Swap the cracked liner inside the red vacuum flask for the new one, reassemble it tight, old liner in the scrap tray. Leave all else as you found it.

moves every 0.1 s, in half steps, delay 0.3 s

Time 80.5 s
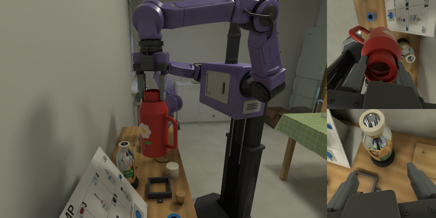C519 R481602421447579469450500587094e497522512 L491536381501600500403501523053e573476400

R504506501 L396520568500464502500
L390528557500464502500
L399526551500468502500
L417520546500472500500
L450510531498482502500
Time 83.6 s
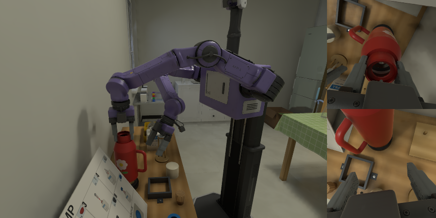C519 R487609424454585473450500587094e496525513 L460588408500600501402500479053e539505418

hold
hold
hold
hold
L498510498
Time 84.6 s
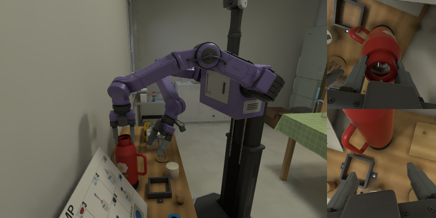C519 R488609425454585473450500587094e496525513 L460590408500600500402500479053e538507418

hold
hold
hold
hold
L502512502
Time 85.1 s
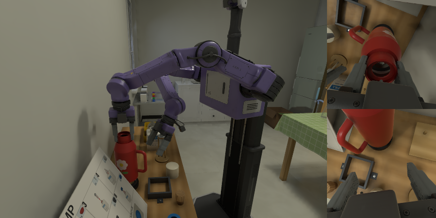C519 R488608425454584473450500587094e496525513 L460587408500600500402500479053e539505418

L502524502498500500500
L502534500
L500530498
L500522500
hold
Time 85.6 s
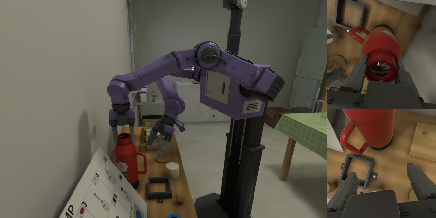C519 R488608424454585473450500587094e496525513 L460590408500600500402500479053e539506418

hold
hold
L502504500500516498500
L500508498502536498500
L500510498502572498500e500510476
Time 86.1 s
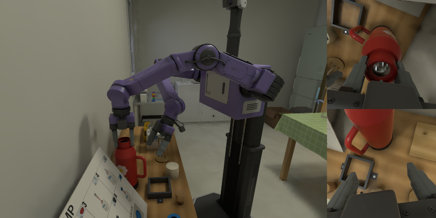C519 R488609424454585473450500587094e496525513 L460593408500600500402500479053e538508418

L500510500500602498500e502508473
L502510500500624498500
L502510500500632498500
L502510500502634498500
L502510500500632498500
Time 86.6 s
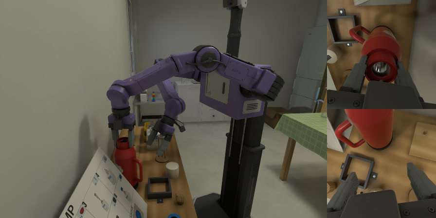C519 R488608425454584473450500587094e496525513 L460593408500600500401500515053e538509415

L502510500500632498500
L502510500500632498500
L502510500500634498500
L502510500500634498500
L502510500500634498500
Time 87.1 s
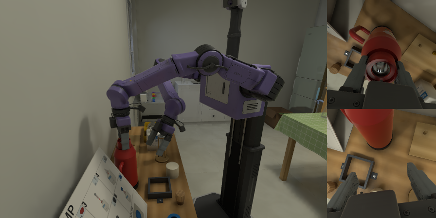C519 R488609425454585473450500587094e496525513 L460593408500600500460500592053e538510409

L502510500500632498500e505520467
L502510498500632498500e505520469
L502510498500632498500e505522469
L502510498500634498500
L502510498500634498500
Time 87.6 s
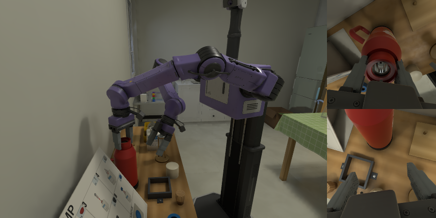C519 R488608425454584473450500587094e496525513 L459594408500600500565500576053e539512404

L502510498500634498500
L502510498500632498500
L502510498500632498500
L502510498500632498500
L502510498500634498500
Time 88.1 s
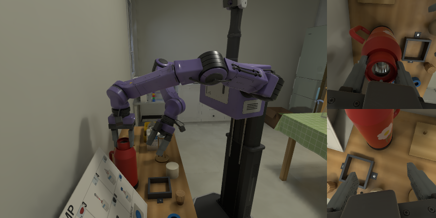C519 R488608425454584473450500587094e496525513 L460594408500600500600500495053e540516398

L502510498500634498500e503530479
L502510498500634498500
L500510498500632498500
L500510498500632498500
L500510500500626498500
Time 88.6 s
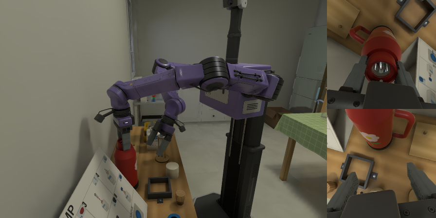C519 R488608425454584473450500587094e496525513 L460594408500600500540500408053e540520394

L502504500500588500500
L502500500500544500513
hold
L502498502
hold
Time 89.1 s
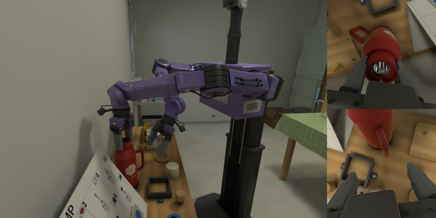C519 R488609424454585473450500587094e496525512 L460594408500600500456500410053e540525391

L502498502500494500500
L500500500500456500500
L500500500500412500500e495488509
L500500500500378500500
L500498500500368500500
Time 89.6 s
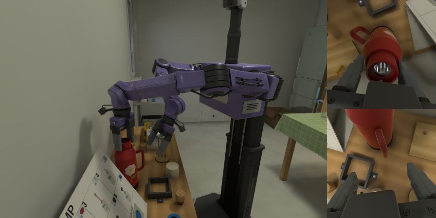C519 R488608424454585473450500587094e496525513 L460594408500600500454500411066e541524390

L500498500500366500500
L500498500500368500500e498482514
L500500500500368500500
L500500500500368500500
L500500500500366500500
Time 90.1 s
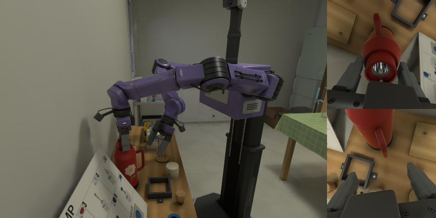C519 R488609424454585473450500587094e496525513 L460594408500600500544500410066e541520393

L500500500500366500500
L500500500500366500500e497484519
L500500500500368500500
L500500500500368500500
L500500500500368498500
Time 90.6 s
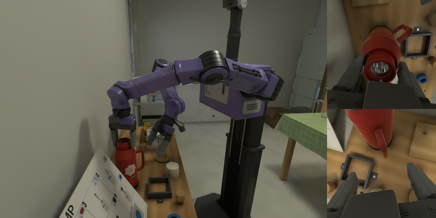C519 R488609424454585473450500587094e496525513 L460594408500600500600500491066e540516397

L500498500500368498500
L500498502500368500500
L500498500498368500500
L502500500500366500500
L500500500500366500500e498492523
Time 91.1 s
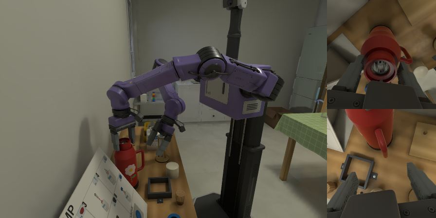C519 R488609424454585473450500587094e496525513 L460594408500600500567500574066e539512403

L500500500500366500500
L500500500500368500500
L500500500500376500500
L500498500500414500500
L500500500500456500500
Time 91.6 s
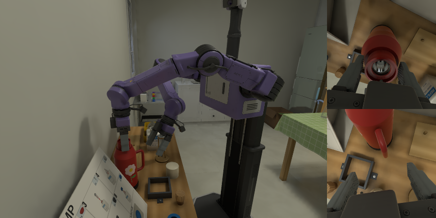C519 R488609424454585473450500587094e496525513 L460594408500600500472500596066e539510408

hold
hold
hold
L502500500500500500477
hold
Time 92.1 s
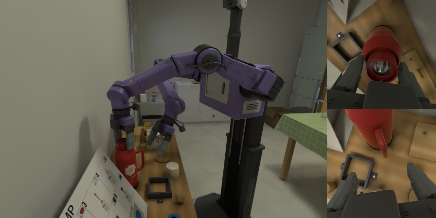C519 R488609424454585473450500587094e496525513 L460594408500600500423500564066e538509412

hold
hold
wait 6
L500508498500516500500
L500514498500536500500
L498516498500574500500
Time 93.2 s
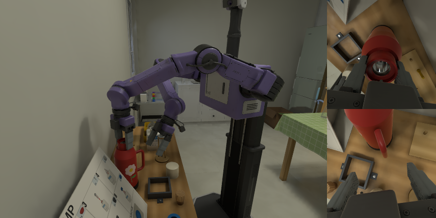C519 R488609424454585473450500587094e496525513 L460594408500600500423500564053e538509412

L498518498500604500500
L497520496500626500500
L499520496500634500500
L499522496500636500500
L497524496500636498500
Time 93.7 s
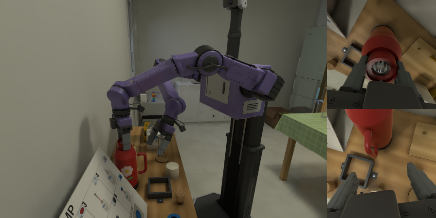C519 R488608425454584473450500587094e496525513 L460594408500600500451501587053e538510410

L497526496500634498500e499528468
L497526496500634498500
L497528496500634498500
L497530496500636498500
L498532498500636498500
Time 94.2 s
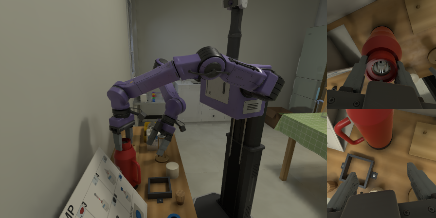C519 R488608425454584473450500587094e496525513 L460594408499600500557501582053e539513404

L498532498498636498500
L498534498498634498500
L497536496500634498500
L497538496500634498500e500536478
L497538496500636498500e500538478
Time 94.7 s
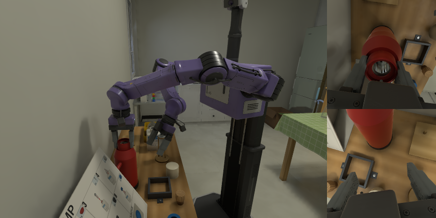C519 R488608425454584473450500587094e496525513 L460594408500600500600500493053e539517399

L497540496500636498500e501538480
L497542496500636498500e503536481
L497544496500634498500
L497544496500632498500
L497544494500614498500
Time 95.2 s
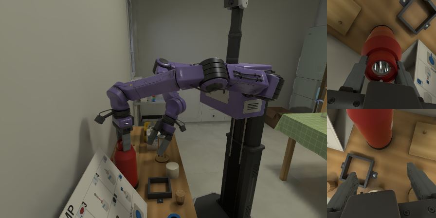C519 R488608425453584473450500587094e496525513 L459595408500600500546500411053e539522395

L497544494500592498500
L497544494500572498500
L497544494500556498500
L499544494500538498500
hold
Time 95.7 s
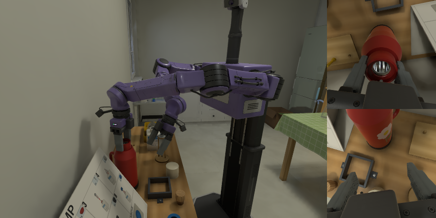C519 R489608425453584473450500587094e496525512 L459595408499600500471500404053e540525392

hold
hold
L504522497
L506504501497510496523
L506500501
